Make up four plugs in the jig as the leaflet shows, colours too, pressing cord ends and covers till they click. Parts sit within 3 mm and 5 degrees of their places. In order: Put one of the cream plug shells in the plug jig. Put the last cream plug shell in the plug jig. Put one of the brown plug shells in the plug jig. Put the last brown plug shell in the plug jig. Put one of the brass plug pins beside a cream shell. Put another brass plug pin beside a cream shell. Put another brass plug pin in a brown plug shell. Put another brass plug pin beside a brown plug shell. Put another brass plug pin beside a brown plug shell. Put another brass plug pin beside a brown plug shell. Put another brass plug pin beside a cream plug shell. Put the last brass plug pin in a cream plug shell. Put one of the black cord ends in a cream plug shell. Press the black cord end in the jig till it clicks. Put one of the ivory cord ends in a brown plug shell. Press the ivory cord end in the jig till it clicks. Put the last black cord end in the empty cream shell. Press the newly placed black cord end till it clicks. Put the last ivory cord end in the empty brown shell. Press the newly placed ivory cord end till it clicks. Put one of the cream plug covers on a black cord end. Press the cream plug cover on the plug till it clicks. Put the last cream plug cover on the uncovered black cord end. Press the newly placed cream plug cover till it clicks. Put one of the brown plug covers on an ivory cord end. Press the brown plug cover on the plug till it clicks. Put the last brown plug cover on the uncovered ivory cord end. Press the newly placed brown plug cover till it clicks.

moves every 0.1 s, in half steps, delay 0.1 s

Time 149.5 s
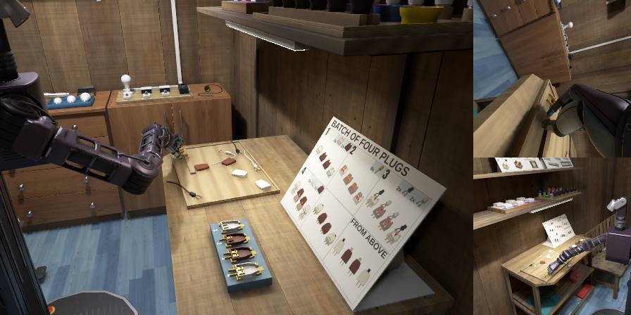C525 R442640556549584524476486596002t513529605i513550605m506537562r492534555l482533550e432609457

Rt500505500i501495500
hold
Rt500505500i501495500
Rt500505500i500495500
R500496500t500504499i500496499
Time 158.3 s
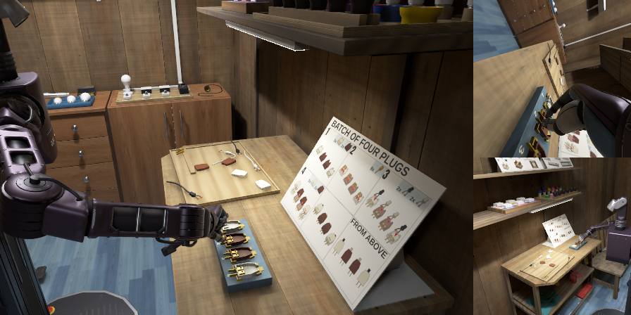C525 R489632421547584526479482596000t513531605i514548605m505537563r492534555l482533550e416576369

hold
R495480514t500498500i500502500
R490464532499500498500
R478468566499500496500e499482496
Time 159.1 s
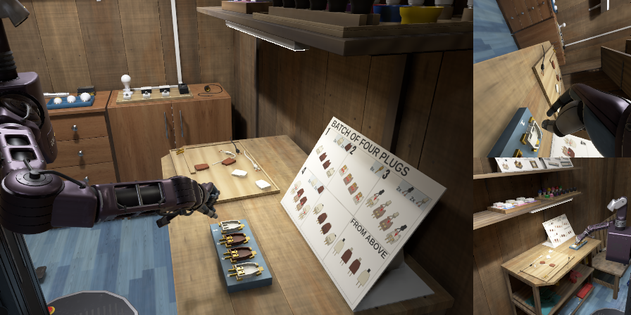C525 R483627440550583525478484596002t513529605i514549605m505537563r492534555l482533550e417574369

R492498523
hold
hold
hold
B499504500
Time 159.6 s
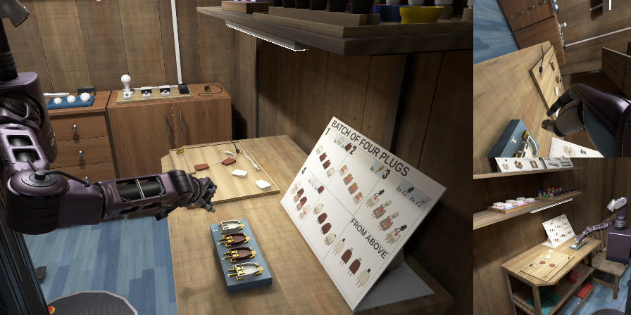C525 R482627445551582525478484596002t513529605i514549605m505537563r492534555l482533550e418575370

B497516501
B494532501
B492545501
B492549502
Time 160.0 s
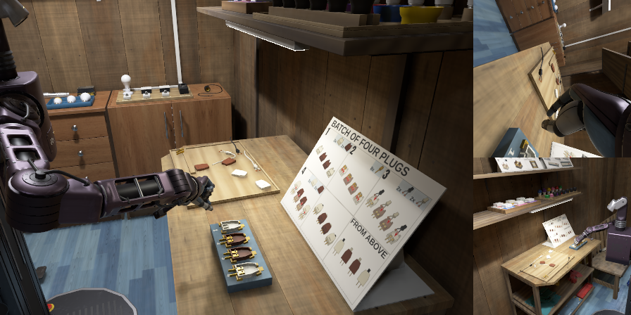C525 R479628450551582526478484596002t513529605i514549605m505537563r492534555l482533550e415575376

B492546502
B494534501
B497518500
hold
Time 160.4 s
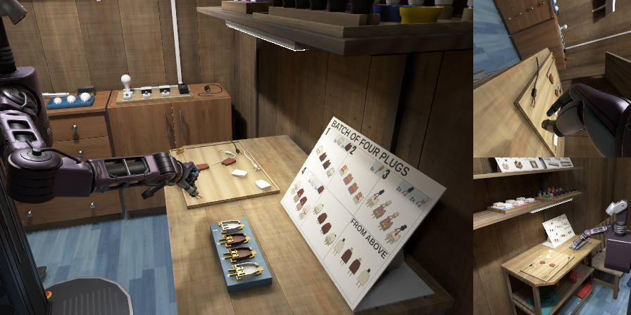C525 R467627468551582525477484596002t513529605i514549605m505537563r492534555l482533550e405575393

hold
hold
hold
hold
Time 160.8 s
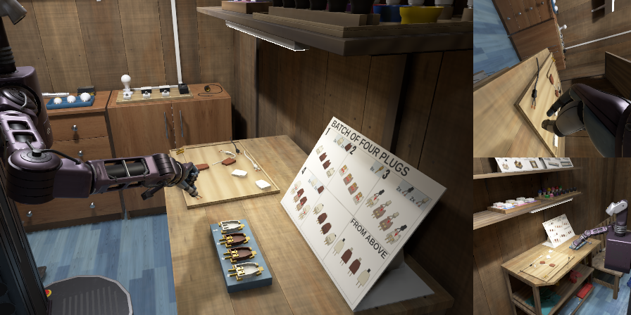C525 R468627468551582526478484596002t513529605i514549605m505537563r492534555l482533550e405575393

R499498502
hold
hold
hold
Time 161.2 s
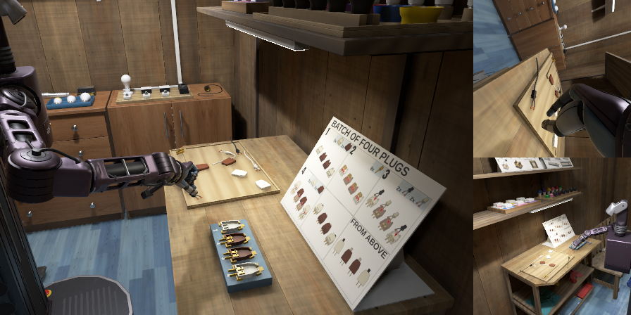C525 R468627468551582526477484596002t513529605i514549605m505537563r492534555l482533550e405575393

R492500525499500498500
R485500552
R474500581499500496500
R467498604498500494500
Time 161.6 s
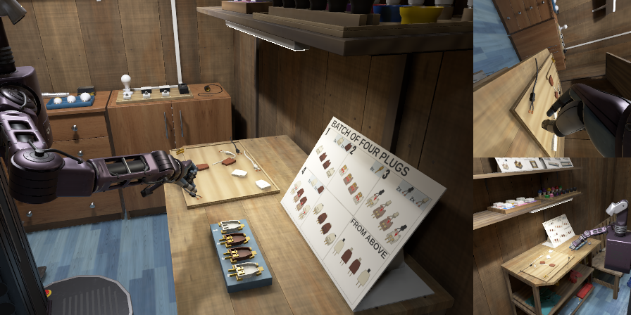C525 R466627473552582526477484596002t513529605i514549605m505537563r492534555l482533550e406576395

R461498618498500492500
R459498625498500492500
R460498629498500492500
R460498629498500492500
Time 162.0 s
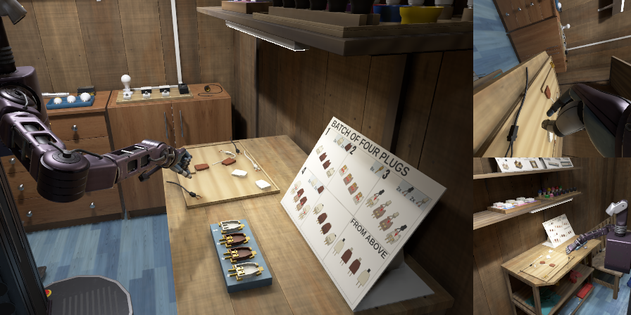C525 R459627495555580524476487596002t513529605i514549605m505537563r492534555l482533550e415582404

R461500626498502492500
R461500626500502492500
R459500627500500492500
R460498624497500490500
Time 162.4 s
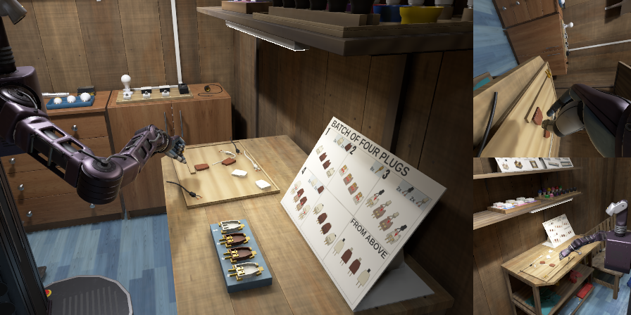C525 R451627522559577523476489597002t513529605i514549605m505537563r492534555l482533550e423595424

R460498622497500490500
R461500620498500492500
R465504609498500492500
R469510593498500494500
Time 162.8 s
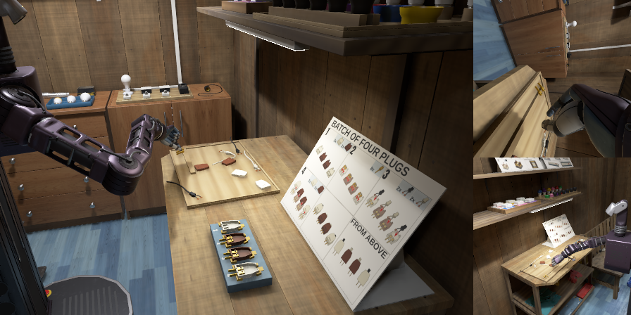C525 R442627550564574522476492597002t513529605i514549605m505537563r492534555l482533550e425605456

R475524571499500496500
R482538548499500496500
R490540523
R494534510
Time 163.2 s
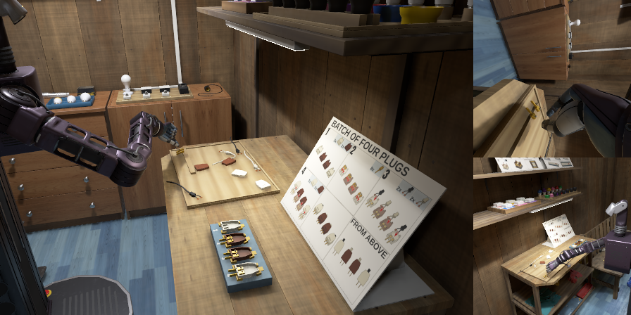C525 R438631563566572521476494597002t513529605i514549605m505537563r492534555l482533550e422608466

R498520501
hold
hold
R498500501
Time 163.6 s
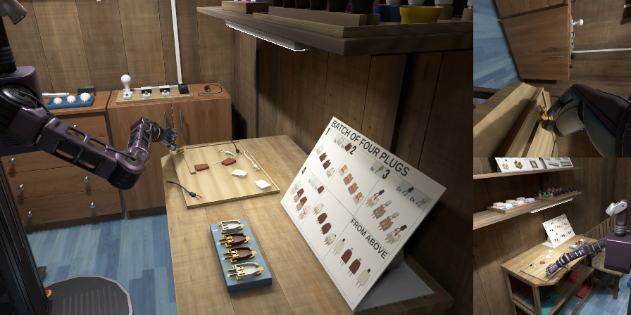C525 R438636564566572521476494597002t513529605i514549605m505537563r492534555l482533550e420610466

hold
hold
hold
R498500501
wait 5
R498506501
R496512501501500498500
R496516501
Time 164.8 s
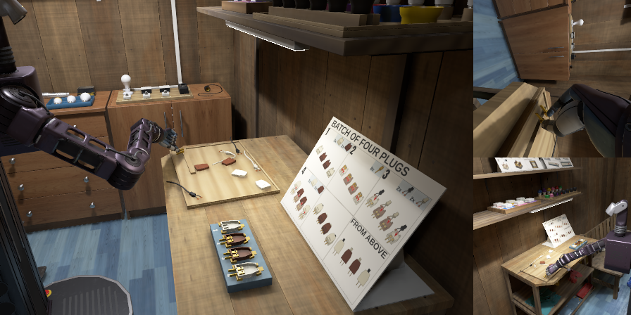C525 R438637564566572521476494597002t513529605i514549605m505537563r492534555l482533550e420611466

R497516503
R499516502
R498514501
R498510501
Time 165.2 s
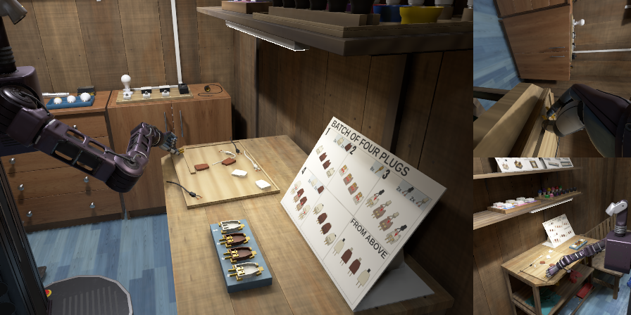C525 R438641564567571522476493597002t513529605i514549605m505537563r492534555l482533550e419613466

R498506501
R498504501
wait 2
Rt501505500i500495500
hold
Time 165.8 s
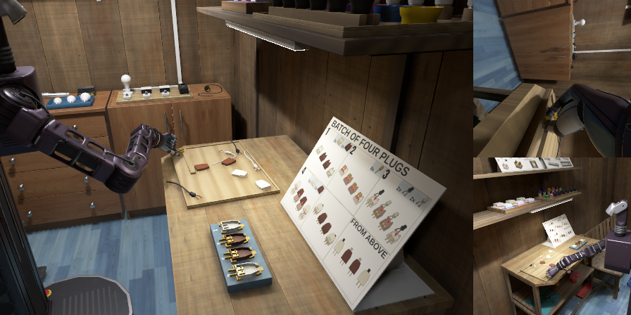C525 R438641564567571522475493597002t511529604i514549605m505537563r492534555l482533550e418613466

Rt501506500i500494500
Rt502505500i501495499
Rt501504499i501494498m500500499r500500499l500500499
Rt501504498i501494498m501500498r500500498l500500498
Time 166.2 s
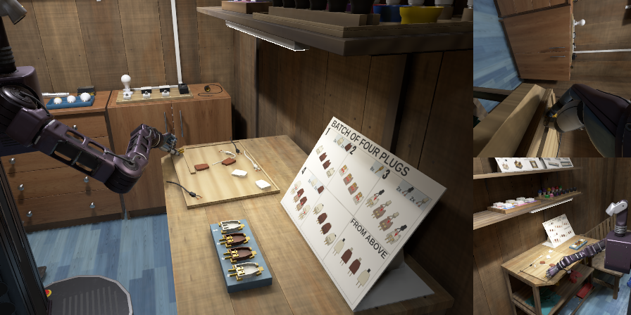C525 R438641564567571522475493597000t511534605i513546606m505537563r492534555l482533550e418613466

R500500500t501505498i501494498m501500497
R500494500
R500484500t501504499m500500498r500501499l501500499
R499470502
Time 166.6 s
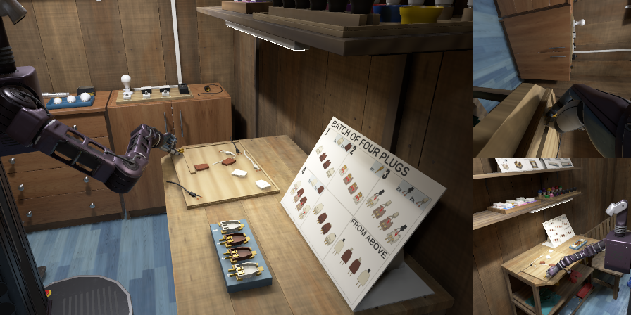C525 R438641564567571522476493597000t512534604i514545606m506537560r492534553l482533548e418613466

R498470501
R498482501
hold
hold
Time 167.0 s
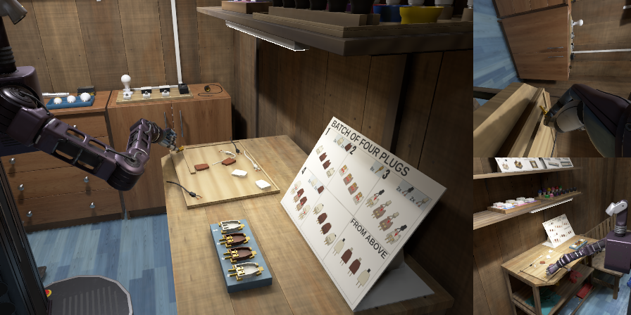C525 R438636564567571522475493597000t512534604i514544606m505537559r492535553l482533547e420611466

R501476496e514484496
R506454482
R521452445501502504500
R535466406500502506500
